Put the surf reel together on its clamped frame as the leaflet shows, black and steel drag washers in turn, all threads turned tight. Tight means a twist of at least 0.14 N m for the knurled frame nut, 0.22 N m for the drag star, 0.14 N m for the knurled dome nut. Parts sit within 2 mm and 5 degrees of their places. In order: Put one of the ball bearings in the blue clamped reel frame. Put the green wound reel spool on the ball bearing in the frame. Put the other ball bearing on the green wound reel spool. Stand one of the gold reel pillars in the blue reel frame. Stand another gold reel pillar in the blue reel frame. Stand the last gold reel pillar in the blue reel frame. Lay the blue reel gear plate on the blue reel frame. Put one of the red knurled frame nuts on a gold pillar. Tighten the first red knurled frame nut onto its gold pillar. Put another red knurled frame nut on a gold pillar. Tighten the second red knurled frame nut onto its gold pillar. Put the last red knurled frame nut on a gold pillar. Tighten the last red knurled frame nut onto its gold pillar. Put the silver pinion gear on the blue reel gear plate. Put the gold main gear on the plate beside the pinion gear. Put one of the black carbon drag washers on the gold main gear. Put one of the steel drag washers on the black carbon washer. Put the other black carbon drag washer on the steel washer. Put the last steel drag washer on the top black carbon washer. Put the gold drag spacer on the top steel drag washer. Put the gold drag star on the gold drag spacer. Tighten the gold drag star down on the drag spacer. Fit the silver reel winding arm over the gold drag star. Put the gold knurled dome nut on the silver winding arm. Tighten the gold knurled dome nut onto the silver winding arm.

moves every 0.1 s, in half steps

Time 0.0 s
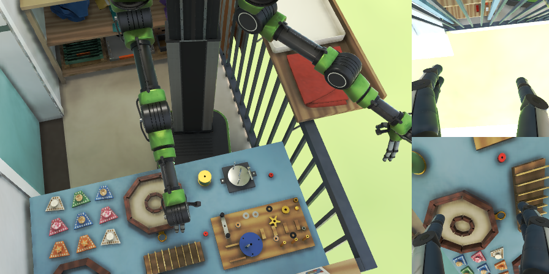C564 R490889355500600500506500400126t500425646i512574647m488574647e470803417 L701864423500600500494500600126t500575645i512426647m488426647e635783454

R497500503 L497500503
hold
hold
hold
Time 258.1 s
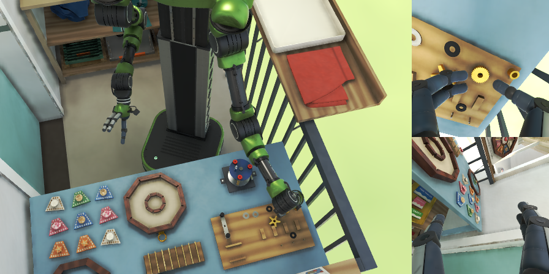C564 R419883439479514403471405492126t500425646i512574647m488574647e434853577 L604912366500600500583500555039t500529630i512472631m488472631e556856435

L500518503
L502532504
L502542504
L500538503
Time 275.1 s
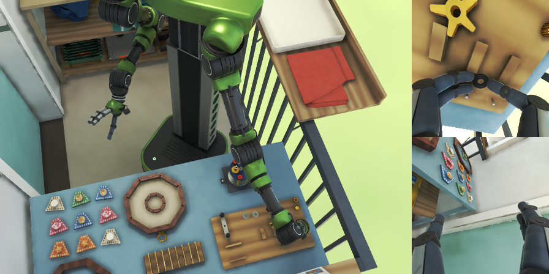C564 R404883446455514412470405500126t500425646i512574647m488574647e454853575 L610919339504600503586495551021t500519629i512482630m488481631e555849405

Lt500495500i500505500m500505500
Lt500495500m500505500
Lt500495500i500505500m500505500
Lt500498499i500501499m500501499
Lt500496497i500503498m500503498
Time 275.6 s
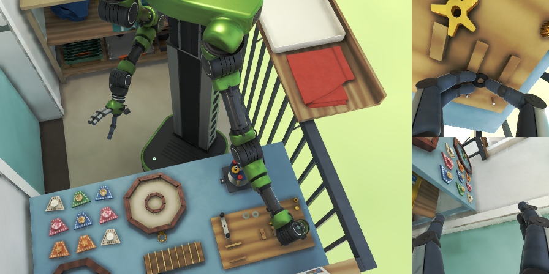C564 R404883446455514412470405500126t500425646i512574647m488574647e454852575 L610919339504600503586495551015t500516631i512485632m488484632e555849405

hold
Lt500495497i500504498m500504498
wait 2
L499484501
L499464504500502500500
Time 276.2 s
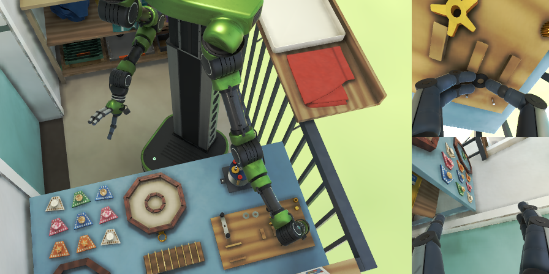C564 R404883446455514412470405500126t500425646i512574647m488574647e454853575 L610919339504600503586495551015t500516630i512484631m488484631e555849405

L494438516500510500500
L487418534500518500500
L479404552500524500500
L474396566500530500500
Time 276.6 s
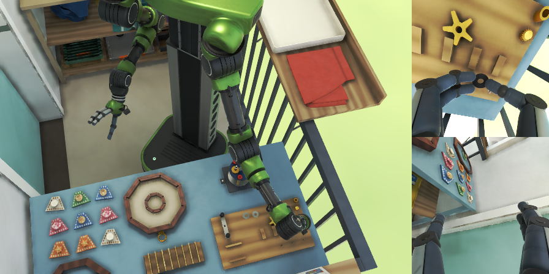C564 R404883446455514412470405500126t500425646i512574647m488574647e454853575 L608907343505600502589495544015t500516630i512484631m488484631e552855411

L472392572500532500500
L470392576500532500500
L469392578501532501500
L469394578503532500500
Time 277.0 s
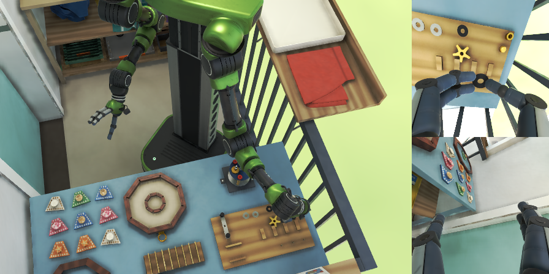C564 R404883446455514412470405500126t500425646i512574647m488574647e454853575 L604890354505600501596495529015t500516630i512484631m488484631e548862422

L469396578503534500500
L469404575501532499500
L474434563500526500500
L481466547501518501500
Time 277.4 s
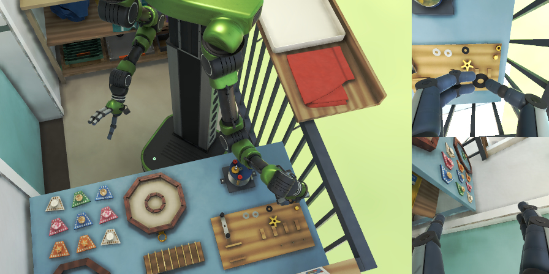C564 R404883446455514412470405500126t500425646i512574647m488574647e454853575 L599875365506600500599494512015t500516630i512484631m488484631e545866428

L490490529
hold
hold
hold
